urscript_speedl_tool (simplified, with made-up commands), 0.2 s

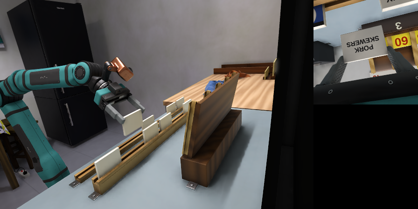R -104 196 555, 66 59 -46, 57 0 82, 87. Camera 373, -3 30 95, 99 11 0

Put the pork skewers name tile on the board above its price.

speedl(in_tool([-0.224, 0.125, -0.005, 0.01, 0.20, 0.00]), a=5)
rq_move(75)
